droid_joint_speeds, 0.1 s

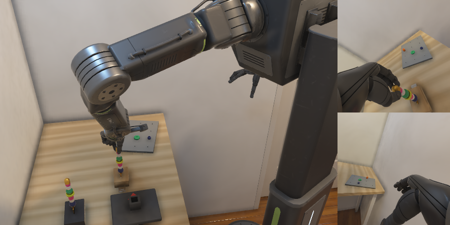R joints -46 14 4 131 60 -37 -32, 280 -142 206, 19 47 -86, 91 25 34, 81, tips 13 -10 103, 18 89 104, 3 90 105, -11 90 102, -24 88 86. L joints 54 85 -114 110 160 16 -82, 336 380 143, 0 0 -100, -96 27 0, 7, tips 13 -30 103, 20 -50 105, 5 -50 104, -9 -33 53, -18 -33 48. Torso joints 902. Base. Camera -451 785 882, 65 -51 -57, -62 -78 -1

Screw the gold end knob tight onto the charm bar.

[0.00, 0.00, 0.00, 0.00, 0.00, 0.00, 0.00, 0.00, 0.000, 0.000, 0.000, 0.000, 0.000, 0.000, 0.000, 0.000, 0.000, 0.000, 0.000, 0.000, 0.000, 0.000, 0.000, 0.06, 0.01, 0.00, -0.14, -0.14, -0.45, -0.22, 1.00, 0.000, 0.000, 0.000, 0.000, 0.000, 0.000, 0.000, 0.000, 0.000, 0.001, -0.001, -0.014, 0.004, 0.005, -0.012, 0.000, 0.000, 0.000, 0.00]
